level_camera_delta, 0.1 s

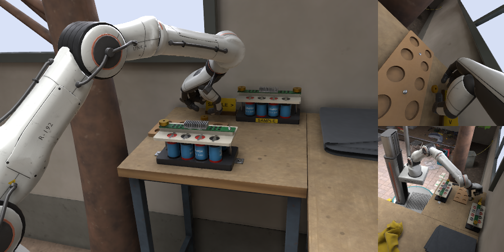R 25 411 1076, 20 91 35, -81 -4 58, 20, tips 24 37 155, 24 96 157, 8 62 105, -14 58 94, -30 56 85. Base. Camera 438, -3 39 92, 100 7 0

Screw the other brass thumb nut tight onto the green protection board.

R500503500t500500500i500500500m500500500r500500500l500500500 B500500500
